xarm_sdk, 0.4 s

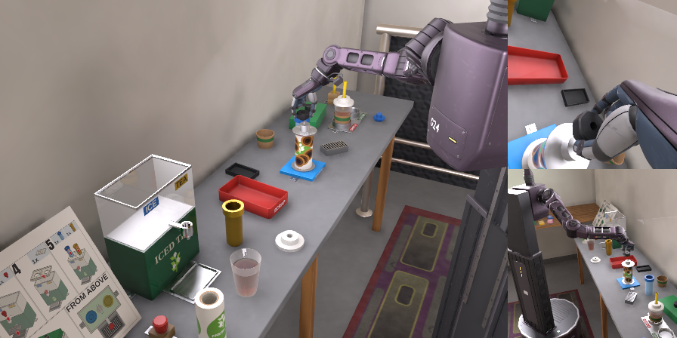R 198 -646 213, -1 0 -100, 99 -10 -1, 21, tips 13 16 104, 13 62 105, 5 38 53, -8 34 48, -18 34 43. Base. Camera 587 699 845, -14 -85 -51, -98 18 -2
arm.set_servo_cartesian([198.2, -645.9, 213.1, -179.6, 0.0, 84.2])
arm.set_gripper_position(226)
arm.move_thumb(12.6, 15.9, 104.4)
arm.move_index(12.5, 62.2, 105.3)
arm.move_middle(5.2, 37.5, 53.0)
arm.move_ring(-8.2, 34.1, 48.1)
arm.move_little(-18.1, 34.2, 43.2)
base.move(0.0, 0.0, 0.0)

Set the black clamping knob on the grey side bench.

arm.set_servo_cartesian([244.1, -580.7, 168.9, -179.5, 0.2, 69.4])
arm.set_gripper_position(68)
arm.move_thumb(13.8, 28.1, 102.3)
arm.move_index(13.9, 50.9, 103.1)
arm.move_middle(5.2, 37.7, 52.8)
arm.move_ring(-8.2, 34.4, 47.8)
arm.move_little(-18.1, 35.3, 43.1)
base.move(0.1, 0.1, 0.0)
